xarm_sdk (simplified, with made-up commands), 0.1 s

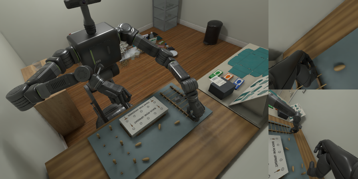R 490 -120 297, 33 5 -94, 74 61 29, 19, tips 16 23 106, 17 70 107, 6 44 74, -10 40 66, -21 39 59. L 665 217 45, -17 -1 -98, -98 0 17, 0, tips 18 -39 106, 19 -52 108, 7 -43 68, -10 -40 61, -21 -40 55. Base. Camera 929 -308 878, -59 35 -72, 60 80 -10
right.set_servo_cartesian([489.8, -120.3, 297.1, 162.9, 9.3, 126.7])
right.set_gripper_position(166)
right.move_thumb(16.5, 23.1, 106.1)
right.move_index(17.0, 70.1, 107.4)
right.move_middle(6.2, 43.6, 74.4)
right.move_ring(-10.1, 40.1, 65.7)
right.move_little(-21.2, 39.4, 59.3)
left.set_servo_cartesian([665.4, 217.5, 45.1, 170.0, -0.5, -90.1])
left.set_gripper_position(0)
left.move_thumb(17.6, -39.2, 106.4)
left.move_index(19.0, -51.9, 108.1)
left.move_middle(6.6, -43.4, 68.2)
left.move_ring(-9.7, -40.0, 60.5)
left.move_little(-20.9, -39.9, 54.9)
base.move(0.0, 0.0, 0.0)

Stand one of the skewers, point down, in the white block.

right.set_servo_cartesian([489.8, -120.2, 297.2, 162.9, 9.3, 126.7])
right.set_gripper_position(173)
right.move_thumb(16.5, 22.6, 105.9)
right.move_index(16.2, 70.2, 107.4)
right.move_middle(6.2, 43.6, 74.3)
right.move_ring(-10.1, 40.1, 65.5)
right.move_little(-20.9, 39.5, 59.3)
left.set_servo_cartesian([656.8, 201.2, 68.0, 170.1, -7.3, -90.1])
left.move_thumb(17.6, -42.5, 104.6)
left.move_index(19.9, -47.5, 105.1)
left.move_middle(6.6, -43.4, 66.1)
left.move_ring(-9.7, -41.1, 58.3)
left.move_little(-20.8, -39.9, 53.4)
base.move(0.1, 0.0, 0.0)
